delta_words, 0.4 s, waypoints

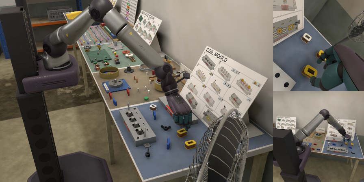R 165 654 939, 0 100 0, 52 0 -86, 22, tips 14 21 124, 15 73 125, 6 43 74, -10 40 66, -21 39 59. Base. Camera 706, -2 46 89, 100 4 0

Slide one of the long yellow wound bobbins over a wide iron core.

R left 1 down 30 away 1 tipaway 0 close 1t500500500i500500500m500501500l500500499 B500500500
